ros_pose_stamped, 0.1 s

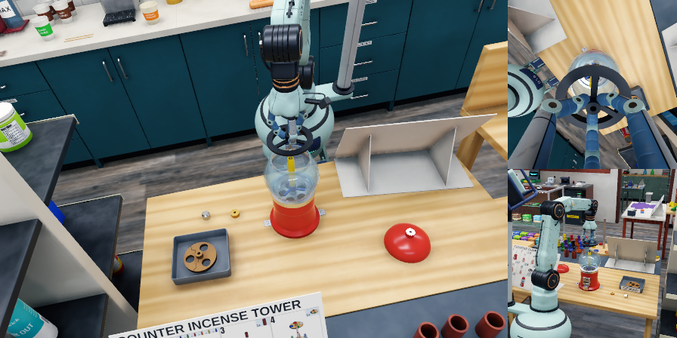R 395 -121 351, -2 2 -100, 47 -88 -2, 15, tips 0 -13 146, 13 8 146, -15 9 146. Base. Camera 1082 -255 939, -71 3 -70, 16 98 -12
pose: {position: {x: 0.3948, y: -0.1212, z: 0.3512}, orientation: {x: -0.970, y: -0.244, z: 0.006, w: 0.011}}
gripper: {position: 0.0148}
thumb: {thumb_x: 0.0000, thumb_y: -0.0129, thumb_z: 0.1460}
index: {index_x: 0.0131, index_y: 0.0084, index_z: 0.1459}
middle: {middle_x: -0.0154, middle_y: 0.0088, middle_z: 0.1456}
base: {forward: 0.0000, left: 0.0000, turn_left: 0.000}

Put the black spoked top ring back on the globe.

pose: {position: {x: 0.3948, y: -0.1212, z: 0.3392}, orientation: {x: -0.970, y: -0.244, z: 0.005, w: 0.011}}
gripper: {position: 0.0001}
thumb: {thumb_x: 0.0000, thumb_y: 0.0003, thumb_z: 0.1390}
index: {index_x: -0.0032, index_y: -0.0008, index_z: 0.1366}
middle: {middle_x: 0.0034, middle_y: -0.0016, middle_z: 0.1338}
base: {forward: 0.0000, left: -0.0001, turn_left: 0.000}
